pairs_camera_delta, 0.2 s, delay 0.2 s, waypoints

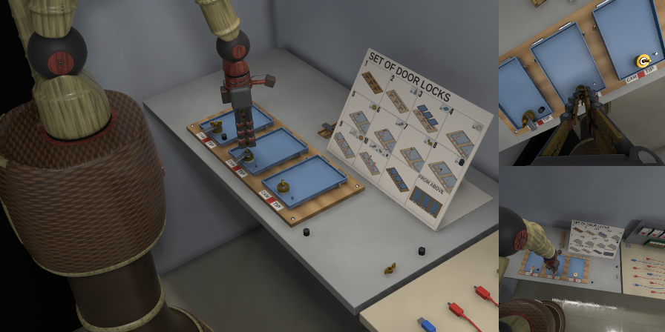R -8 -72 1821, 11 79 60, 12 59 -80, 11. Base. Camera 1959, -10 -79 -61

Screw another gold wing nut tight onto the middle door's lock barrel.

position x=-2 y=+5 z=+8 rotation rx=+0.4 ry=-0.6 rz=+0.3 grip=-11 | base forward=+0 left=+0 turn_left=+0.0
